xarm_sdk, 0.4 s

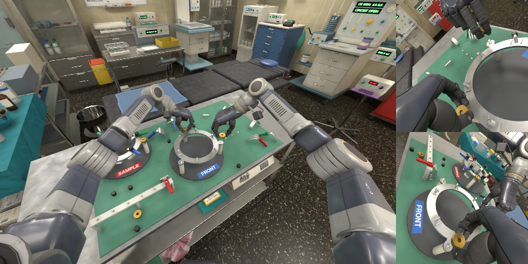R 599 -78 144, 0 0 -100, -4 100 0, 19, tips 15 30 124, 24 66 125, 6 63 125, -10 43 56, -22 42 51. L 667 101 108, 0 -1 -100, -44 90 -1, 12, tips 21 -35 123, 23 -59 124, 6 -64 125, -10 -43 56, -22 -42 51. Base. Camera 116 4 605, 73 4 -68, 6 -100 0
right.set_servo_cartesian([599.4, -77.7, 144.4, 179.7, 0.0, -177.5])
right.set_gripper_position(170)
right.move_thumb(15.1, 30.3, 124.1)
right.move_index(24.0, 65.8, 125.2)
right.move_middle(6.1, 63.4, 124.5)
right.move_ring(-10.1, 43.4, 55.7)
right.move_little(-21.9, 41.7, 50.8)
left.set_servo_cartesian([666.6, 100.5, 107.6, -179.5, -0.2, -153.9])
left.set_gripper_position(108)
left.move_thumb(21.2, -34.6, 123.2)
left.move_index(22.7, -59.3, 124.0)
left.move_middle(5.9, -64.3, 125.2)
left.move_ring(-9.9, -42.8, 55.7)
left.move_little(-21.9, -41.6, 51.1)
base.move(0.0, 0.0, 0.0)

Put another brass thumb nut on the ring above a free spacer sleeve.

right.set_servo_cartesian([599.8, -78.0, 144.3, 179.7, 0.0, -177.5])
right.set_gripper_position(37)
right.move_thumb(16.9, 38.6, 122.0)
right.move_index(23.0, 59.7, 123.5)
right.move_middle(6.1, 61.2, 123.6)
right.move_ring(-10.4, 42.9, 55.8)
right.move_little(-21.2, 40.8, 51.6)
left.set_servo_cartesian([671.6, 104.9, 108.0, -180.0, 0.0, -153.9])
left.set_gripper_position(140)
left.move_thumb(21.2, -32.2, 123.4)
left.move_index(22.7, -61.4, 124.1)
left.move_middle(5.9, -66.3, 125.2)
left.move_ring(-10.0, -42.2, 55.9)
left.move_little(-21.5, -41.5, 51.3)
